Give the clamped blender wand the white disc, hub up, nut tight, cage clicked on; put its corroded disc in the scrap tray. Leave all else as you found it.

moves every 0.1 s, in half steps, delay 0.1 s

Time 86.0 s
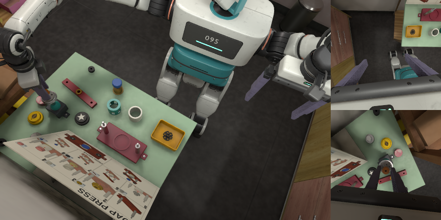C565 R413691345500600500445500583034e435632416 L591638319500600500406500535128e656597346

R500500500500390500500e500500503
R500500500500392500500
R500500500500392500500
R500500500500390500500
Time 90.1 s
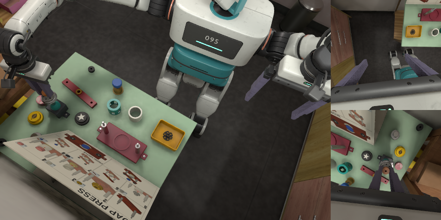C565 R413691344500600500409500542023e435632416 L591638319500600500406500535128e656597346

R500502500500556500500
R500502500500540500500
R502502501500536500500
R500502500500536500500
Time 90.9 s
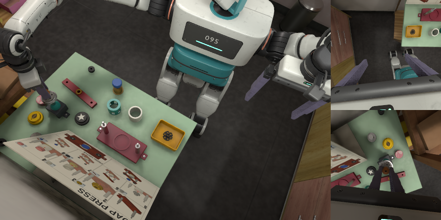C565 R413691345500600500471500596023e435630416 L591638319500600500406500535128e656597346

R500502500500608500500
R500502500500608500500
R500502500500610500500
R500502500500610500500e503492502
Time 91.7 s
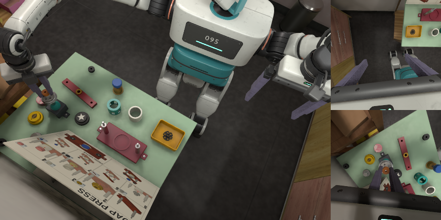C565 R413691345500600500598500521023e436629416 L591638319500600500406500535128e656597346

R500502500500528500500
R500502500500506500500
hold
R500502500500500500511
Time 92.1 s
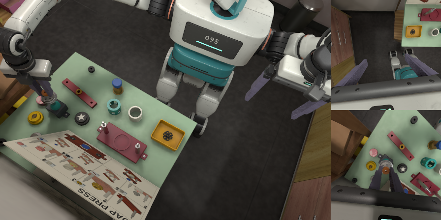C565 R413691345500600500600500498023e436629416 L591638319500600500406500535128e656597346

hold
R500502500500498500500
hold
hold
hold
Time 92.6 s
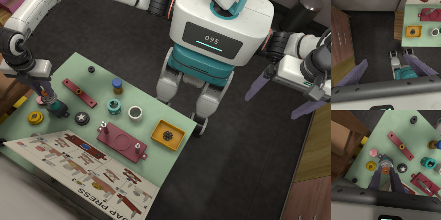C565 R413692345500600500600500498034e436629416 L591638319500600500406500535128e656597346

R498498499500496500500
R500498500500462500500
R501500498500418500500e500500500
R500500500500396500500
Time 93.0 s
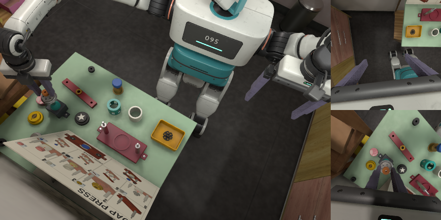C565 R413691345500600500598500519034e436629416 L591638319500600500406500535128e656597346

R500500500499392502500
R500500500499392502500
R500500500500390500500
R500500500500390500500e500500497
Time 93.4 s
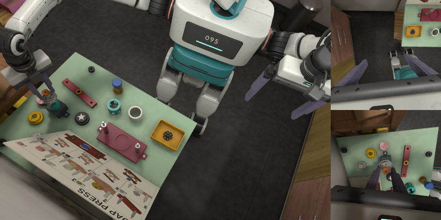C565 R413691345500600500553500585034e435631416 L591638319500600500406500535128e656597346

R500502500500392500500
R500500500500390500500
R499500502500390500500
R500500500500392500500
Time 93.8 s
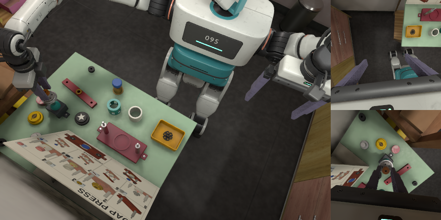C565 R413691345500600500482500598034e435631416 L591638319500600500406500535128e656597346

R500500500500392500500e500500500
R500500500500390500500
R500500500500392500500
R500500500500416500500
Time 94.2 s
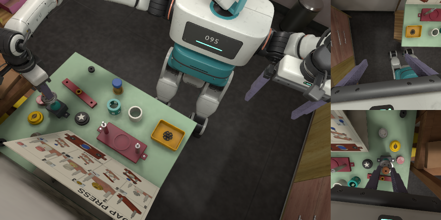C565 R413691345500600500410500544034e435632416 L591638319500600500406500535128e656597346

R500500500500446500500
R500500500500460500500
R500500500500464500500
R498500499500464500500
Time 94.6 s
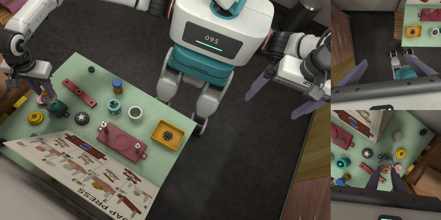C565 R413691345500600500400500503034e434633416 L591638319500600500406500535128e656597346

R500500500500462500500
R500500500500440500500e502496504
R500500500500410500500
R501500498500394500500
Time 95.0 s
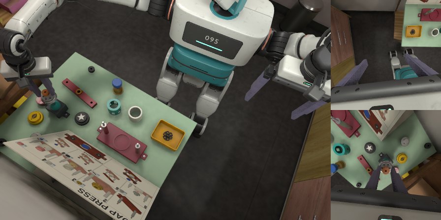C565 R413691345500600500407500463034e434633416 L591639319500600500406500535128e656597346

R500500500500394500500
R499500502500416500500
R500500500500444500500
R500500500500460500500
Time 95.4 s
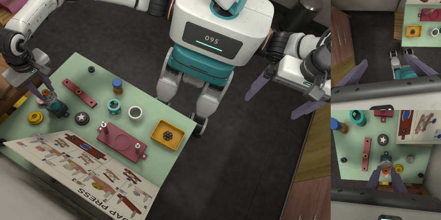C565 R413691345500600500453500412034e434634416 L591638319500600500406500535128e656597346

R500500500500464500500
R500500500500466500500
R500500500500464500500e501494498
R500500500500440500500
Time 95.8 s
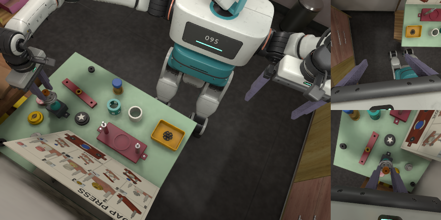C565 R413691345500600500476500403034e434635416 L591638319500600500406500535128e656597346

R500500500500410500500
R500500500500394500500
R500500500500390500500
R500500500502390501500e502498501
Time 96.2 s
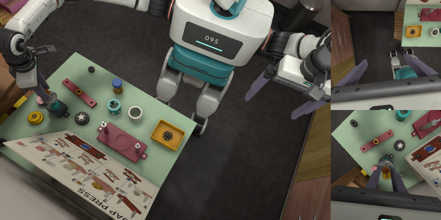C565 R413691345500600500546500411034e434635416 L591638319500600500406500535128e656597346

R500500500500394500500
R501500498500428500500
hold
R500500500500496500500
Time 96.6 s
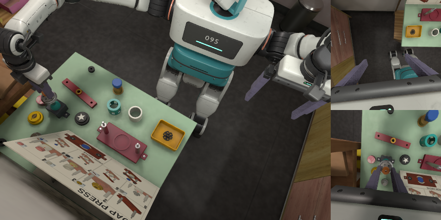C565 R413692345500600500589500455034e434635416 L591638319500600500406500535128e656597346

R500500500500500500466
hold
R500500500
hold
hold
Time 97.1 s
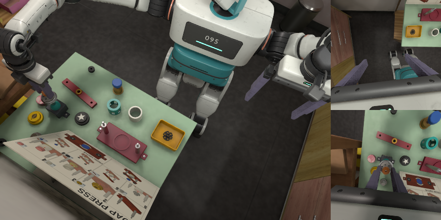C565 R413692345500600500590500456024e434635416 L591638319500600500406500535128e656597346

hold
R500500500500502500500
R500500500500536500500
R500500500500578500500
R500500500500600500500
